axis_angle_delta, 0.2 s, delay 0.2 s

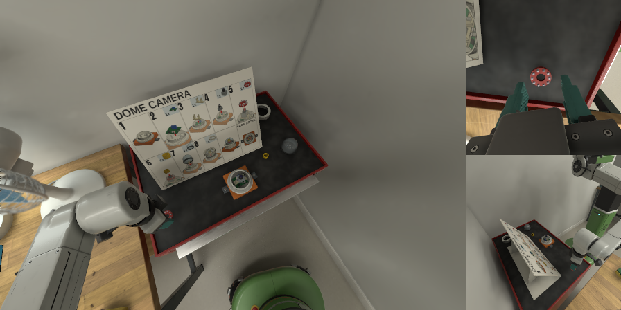R 585 392 46, 0 0 -100, -81 -59 0, 50. Base. Head -11 64. Camera 503 183 571, 43 -8 -90, -19 -98 0

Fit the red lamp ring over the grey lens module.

position: 0.0 0.1 -0.3; rotation: 0.64 -0.03 0.77 0.5
base: 0.0 0.0 0.0
head: 0.0 -0.1
